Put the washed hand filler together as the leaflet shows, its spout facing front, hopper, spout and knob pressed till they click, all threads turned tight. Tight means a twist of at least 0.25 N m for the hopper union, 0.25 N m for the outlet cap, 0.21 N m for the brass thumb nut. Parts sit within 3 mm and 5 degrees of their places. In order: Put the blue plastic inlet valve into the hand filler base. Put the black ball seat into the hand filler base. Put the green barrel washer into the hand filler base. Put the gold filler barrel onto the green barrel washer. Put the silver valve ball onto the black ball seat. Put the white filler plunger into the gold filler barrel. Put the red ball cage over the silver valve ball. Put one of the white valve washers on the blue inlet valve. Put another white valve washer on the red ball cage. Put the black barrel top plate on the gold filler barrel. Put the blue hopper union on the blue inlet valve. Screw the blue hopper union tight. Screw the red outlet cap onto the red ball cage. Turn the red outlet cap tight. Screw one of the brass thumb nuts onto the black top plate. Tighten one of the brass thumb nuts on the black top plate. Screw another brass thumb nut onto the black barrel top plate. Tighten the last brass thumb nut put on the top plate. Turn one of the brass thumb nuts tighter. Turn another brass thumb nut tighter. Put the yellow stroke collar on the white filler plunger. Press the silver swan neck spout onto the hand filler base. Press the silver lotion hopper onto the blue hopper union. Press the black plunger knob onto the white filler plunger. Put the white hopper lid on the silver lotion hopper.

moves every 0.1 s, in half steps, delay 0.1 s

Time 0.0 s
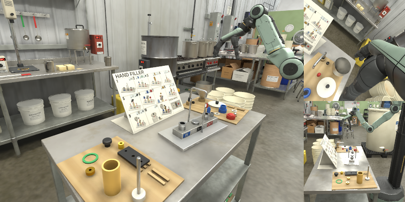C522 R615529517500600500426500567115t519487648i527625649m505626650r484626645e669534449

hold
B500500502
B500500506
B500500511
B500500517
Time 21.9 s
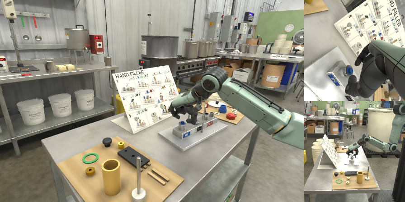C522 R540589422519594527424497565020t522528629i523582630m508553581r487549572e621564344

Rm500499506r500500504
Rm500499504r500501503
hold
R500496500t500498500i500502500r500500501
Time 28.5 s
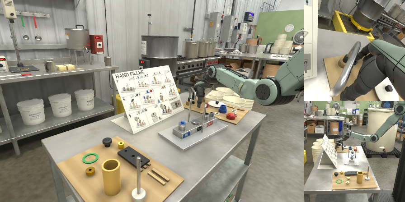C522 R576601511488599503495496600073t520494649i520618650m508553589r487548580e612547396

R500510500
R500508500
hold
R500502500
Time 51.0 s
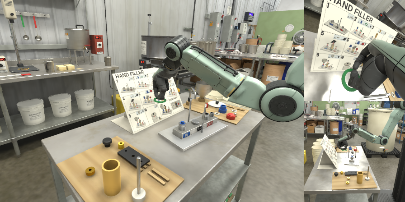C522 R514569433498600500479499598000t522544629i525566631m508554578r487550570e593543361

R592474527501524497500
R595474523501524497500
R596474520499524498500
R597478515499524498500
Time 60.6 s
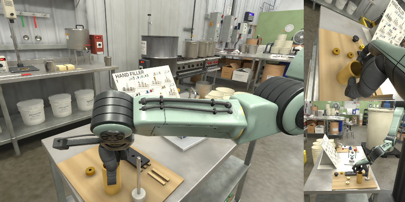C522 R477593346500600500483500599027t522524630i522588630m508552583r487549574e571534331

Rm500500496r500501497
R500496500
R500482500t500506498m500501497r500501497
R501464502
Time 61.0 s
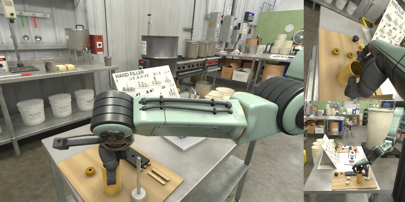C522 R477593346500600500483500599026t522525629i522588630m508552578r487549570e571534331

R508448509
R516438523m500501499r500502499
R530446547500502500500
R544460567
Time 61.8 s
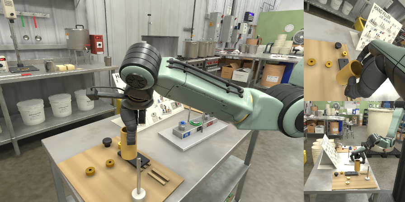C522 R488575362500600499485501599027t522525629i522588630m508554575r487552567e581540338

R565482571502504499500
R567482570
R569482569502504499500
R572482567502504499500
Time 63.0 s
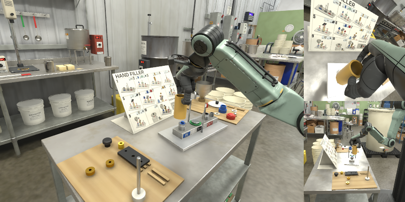C522 R535562409499600500493500600027t522525629i522588630m508554575r487552567e609549348

R565498571503506498500
R563502572503506501500
R561518568503506501500
R556536560502506499500
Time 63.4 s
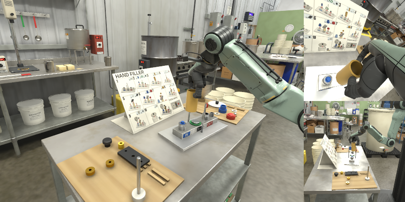C522 R550562425499600501498499600027t522525629i522588630m508554575r487552567e614550350

R536552537502504499500
R515562517
R505558504
R499542498
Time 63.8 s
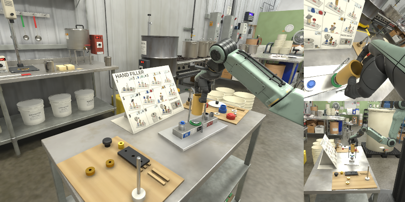C522 R559572435499600501500499600027t522525629i522588630m508554575r487552567e619550348

R497522499
hold
hold
hold
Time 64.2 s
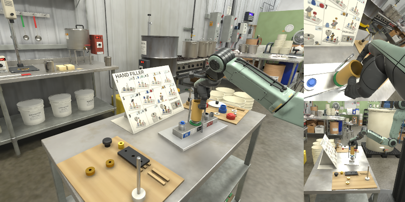C522 R558578435500600502500498600027t522525629i522588630m508554575r487552567e621551346

R499502498502500499500
R499506498504500500500
R499510498504500500500
R500510500
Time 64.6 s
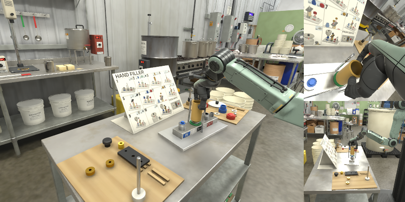C522 R558579435500600504500496600027t522525629i522588630m508554575r487552567e621551346

R500510500
R500510500
R500508500
R500508500
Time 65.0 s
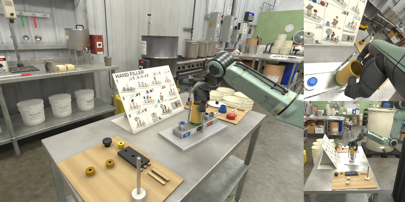C522 R558581435500600504500496600027t522525629i522588630m508554575r487552567e622551345

R502508499
hold
R500500500
hold
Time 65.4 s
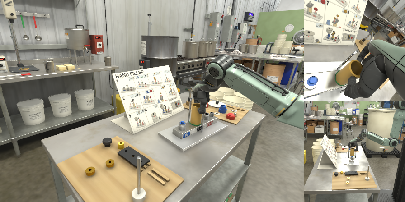C522 R558583435500600504500496600027t522525629i522588630m508554575r487552567e622551344

hold
Rt500503499i501496499
Rt499500500i500499500
Rt500499500i500501500
Rt500499500
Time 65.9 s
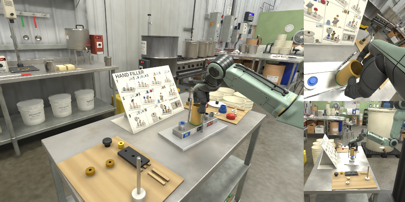C522 R558583435500600504500496600029t522524629i522589631m508554575r487552567e622551344

Rt500499500i500501500
Rt500498500
R500496500t501494506i498504506m500500501r500500501
R500488500t497495507i498505508m500499506r500498505
R500474500t497498505m500499507r500499506
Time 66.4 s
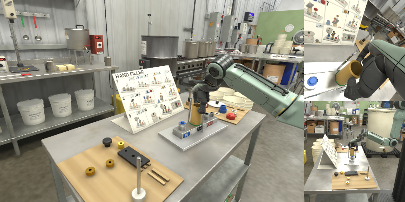C522 R558582435500600504500496600033t522521631i521591633m508554575r487552567e622551344

R500466500t498500502m500500507r500499506
R500476500t499500502m500500507r500499506
Rm500499506r500498505
Rt500499501m500499505r500498504
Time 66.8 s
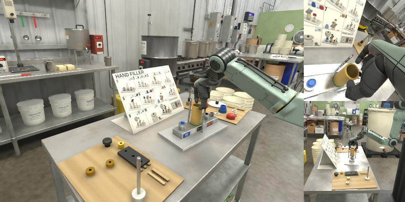C522 R558577435500600505500495600037t520518637i520595639m508553585r487550575e621551346

hold
R500496500t502501496i501498497
R500482500t502505491i502495491r500500501
R501464502t502505492i502495492
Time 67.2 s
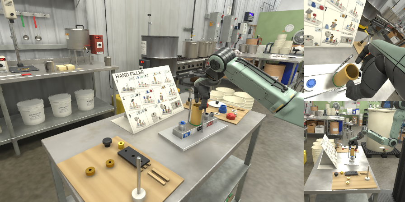C522 R558577435500600504500496600036t520518637i520594638m508552590r487548579e621551346

R506446510t501504496i501495496
R513436522t501503499i501495500
R528448546499498498500t500503500
R544472567497494499500i500498500
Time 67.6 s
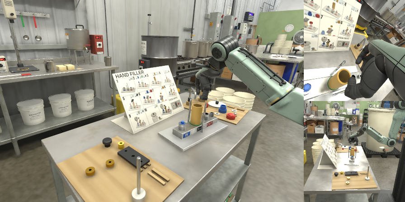C522 R560566437500600505500495600027t522524629i522587631m508552590r487548580e618550350

R556500574498494501500
R562522573500494500500t500501499i500498499
R565532566499494498500t501503499i501496499m500500498r500500498
R569534561500496500500t501501500i500501500m499500500r500500499
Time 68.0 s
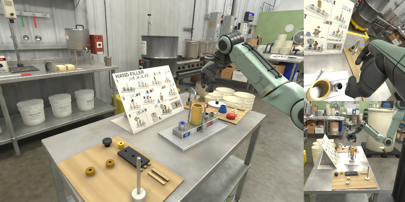C522 R571564452500600503496497600023t522526629i522585630m508552590r487548580e617549356

R573536557500496500500i499502500r500500501
R578536554502494499500m500500501r500500501
R581534547502494499500
R583534542500496500500
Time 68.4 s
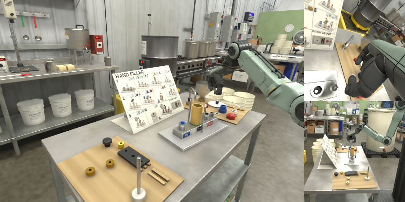C522 R587572465500600501491499600022t523528629i522585630m508552589r487548580e620549360

R585536538500496500500
R588536531500496500500
R590536526502496499500
R589536521501496497500
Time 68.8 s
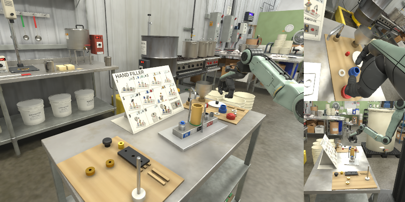C522 R606580474499600500487500599022t523528629i522585630m508552589r487548580e624548363

R584548516499496498500
R572560511500496500500
R548566506
R526566501
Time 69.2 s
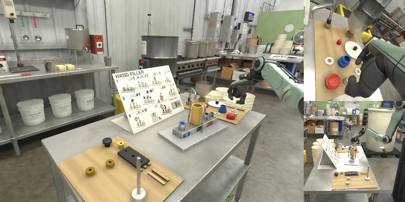C522 R624590478499600500484500599022t523528629i522585630m508552589r487548580e629548365

R511556498
R501542497
R497522499
hold
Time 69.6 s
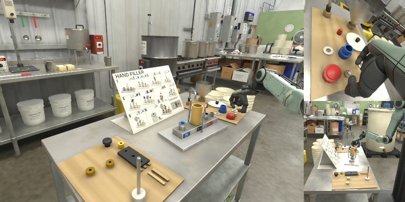C522 R628603478500600500484500599022t523527629i522585630m508552589r487548580e629548364

hold
hold
R498514501t499504500i500497500
R499526503499498498500t500505500i501495500
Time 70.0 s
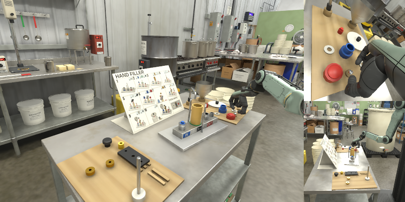C522 R628604478500600500484500599022t523527629i522585630m508552589r487548580e629548364

R499526503
R500518500i500496501
R500510500t500501500i500496501
Rt500501500i501495500
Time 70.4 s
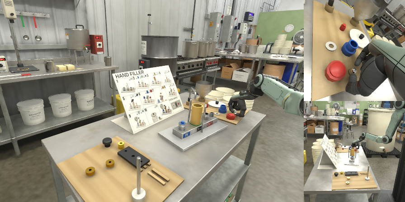C522 R628609479501600500483500599014t523533629i523580631m508552589r487548580e629548364

Rt500503500i501494500
Rt500504500i501495500
Rt500504500i500495500
Rt500503500i501495500
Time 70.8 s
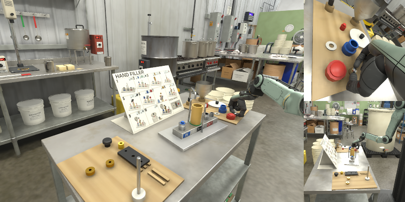C522 R628609479501600500483500599008t523536629i524573631m508552589r487548580e629548364

Rt500503500i501495500
Rt500503500i501495500
Rt500500499i500498499
Rt500502498i500497497m500500497r500500497
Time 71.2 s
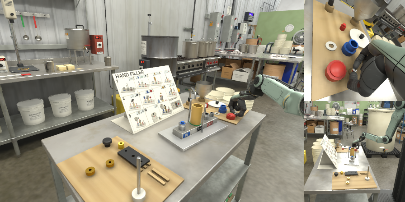C522 R628609479501600500483500599003t523538629i525569632m508552589r487548580e629548364

Rm500500496r500500496
Rt500505498i500495498m500500496
Rm500500496r500500496
Rm500500496
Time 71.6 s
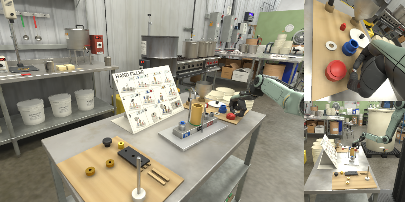C522 R628609479501600500483500599003t522538628i525568630m508552585r487548576e629548364

R500496500m500500496r500500497
R499480498m500500496r500501497
R496462498
R489442497500498500500m500501497r500501498
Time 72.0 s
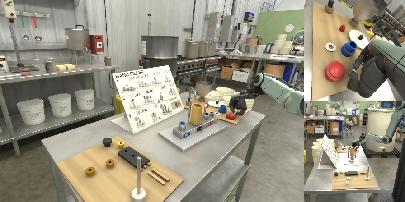C522 R628606479501600500483500599003t522538629i524568631m508552580r487549571e629548364

R477430493500496500500
R454430485500492500500t501504499r500501498
R431440478500490500500
R414458469498486501500
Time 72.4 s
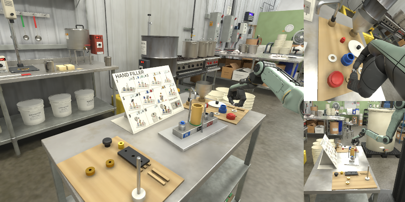C522 R620592476501600501479499598004t522538629i524568631m508553578r487550569e628548363

R406474463498484501500
R406480458498484501500
R407480453498484501500
R411480448498482501500
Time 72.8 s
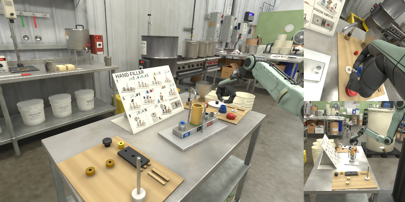C522 R600585468501600500468500595004t522538629i524568631m508553578r487550569e625549358

R414480444498482501500
R415484439499482503500
R419492439499484503500
R438514451498486501500
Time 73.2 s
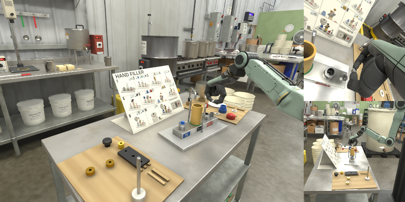C522 R581581455501600501456500590004t522538629i524568631m508553578r487550569e623550352

R461538465498490501500
R481546483
R494542494
R500524500
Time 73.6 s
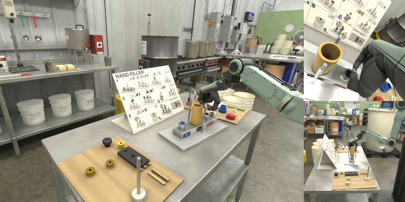C522 R573589448501600500451501587004t522538629i524568631m508553578r487550569e624551347

hold
hold
hold
R500504500
R500508500
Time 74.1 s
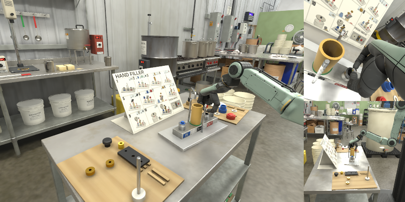C522 R573591448501600500451500587004t522538629i524568631m508553578r487550569e624551346

R500510500
R500510500
R500508500
R500508500
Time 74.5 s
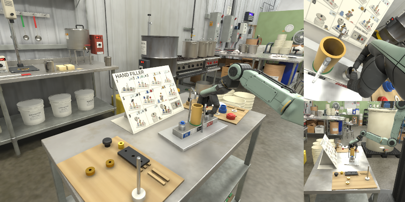C522 R573593448501600500451500587004t522538629i524568631m508553578r487550569e624551346

hold
hold
hold
R500500500500498500500t500502499i500498499
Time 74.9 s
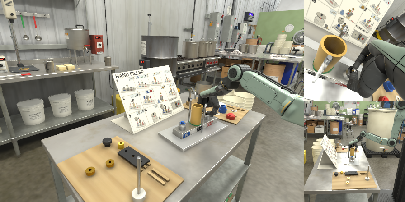C522 R573594448501600500451500587004t522538629i524568631m508553578r487550569e625551346

Rt500499500i500499500
Ri500501500
hold
Rt500499500i500502500
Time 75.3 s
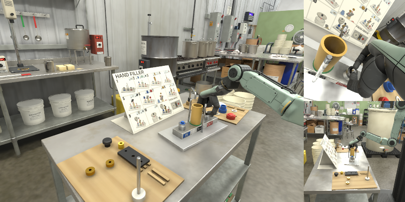C522 R573594448501600500450500587005t522537629i524568631m508553578r487550569e624551346

hold
R500496500t500495500i499506500m500500501r500500501
R500490500i498510500m500499506r500499505
R500478500t500498500i499507500m500500507r500499506
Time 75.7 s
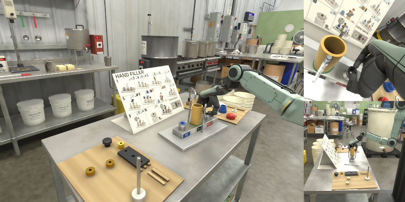C522 R573593448501600500450500587011t522533629i524573631m508553578r487550569e624551346

R500468500t500502500m500500507r500499507
R500456500m500500506r500499506
R500452500
R500468500
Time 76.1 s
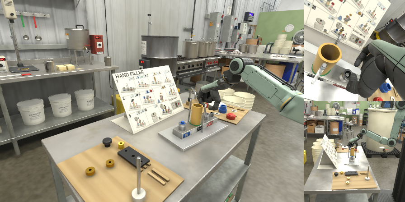C522 R573585448500600500450500587013t522534629i523578631m508553588r487549578e624551347

R500490500500500500500m500500501r500500501
hold
R500500500
R500496500t500498500i500502500
R496482498
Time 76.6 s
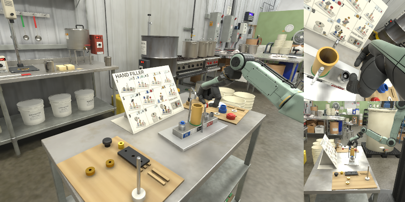C522 R573583448500600500450500587012t522534629i523578631m508552589r487548580e624551348

R491464493
R483448482
R473436474498498501500
R463426466
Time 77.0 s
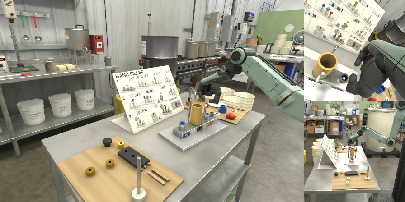C522 R572576446500600501450500587015t522533629i523580631m508553589r487548580e623550349

R457424458499498503500
R446448444498496504500
R437478428495496503500
R436498419495496503500
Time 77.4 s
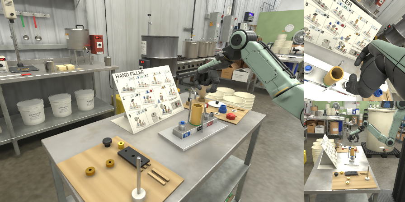C522 R562561437498600500448499586015t522533629i523580631m508553589r487548580e620550351

R437504417498496504500
R438506418498496504500
R439506417496494505500
R439506417496494505500
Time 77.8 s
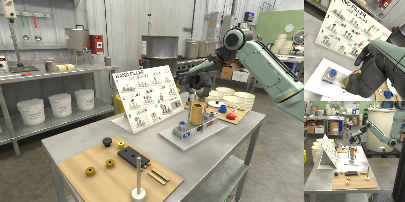C522 R548561418497600498446499584015t522533629i523580631m508553589r487548580e621551345

R438506418496496505500
R438506418496496505500
R438506418496494505500
R436506419496494505500
